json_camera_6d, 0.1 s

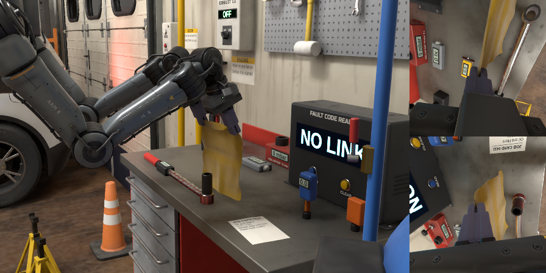R 81 -20 1244, 38 84 39, -81 50 -30, 3. L -6 -50 1415, 37 85 38, -81 50 -31, 3. Base. Camera 493, 0 -98 -22
{"right": {"position": [0.081, -0.020, 1.244], "rotation": [0.451, 0.200, -0.870, -0.809, 0.503, -0.304], "gripper": 0.003}, "left": {"position": [-0.006, -0.050, 1.415], "rotation": [0.452, 0.191, -0.871, -0.810, 0.498, -0.311], "gripper": 0.003}, "base": [0.000, 0.000, 0.000]}

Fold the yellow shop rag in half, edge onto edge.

{"right": {"position": [0.081, -0.020, 1.244], "rotation": [0.451, 0.200, -0.870, -0.808, 0.504, -0.304], "gripper": 0.000}, "left": {"position": [-0.007, -0.050, 1.415], "rotation": [0.453, 0.193, -0.871, -0.810, 0.498, -0.311], "gripper": 0.006}, "base": [0.000, 0.000, 0.000]}
